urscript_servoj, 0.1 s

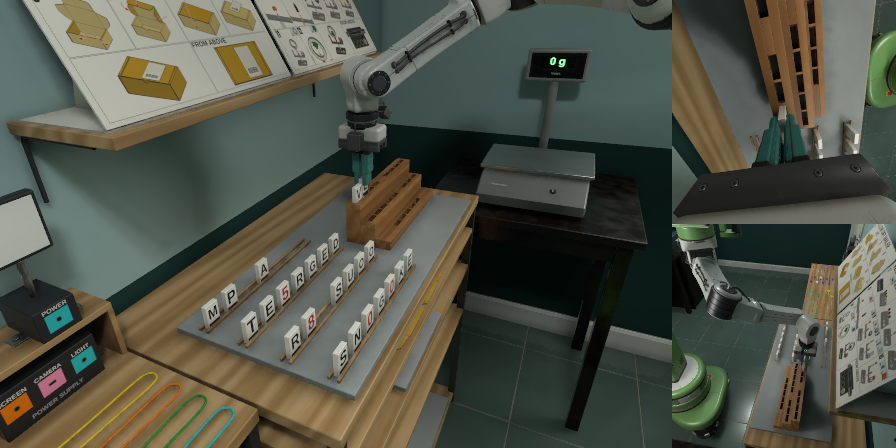R joints 66 95 -120 104 87 -60 -46, 797 -237 152, 0 0 -100, -99 12 0, 9. Torso joints 549. Base. Camera 511 657 520, 33 -83 -46, -94 -35 -4
servoj([1.1596, 1.6508, -2.0876, 1.8150, 1.5252, -1.0494, -0.8009])
rq_move(231)
set_torso([0.549])
set_base([0.000, 0.000, 0.0000])

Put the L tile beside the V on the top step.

servoj([1.1570, 1.6384, -2.0953, 1.8078, 1.5120, -1.0438, -0.7984])
rq_move(255)
set_base([0.000, 0.000, 0.0001])
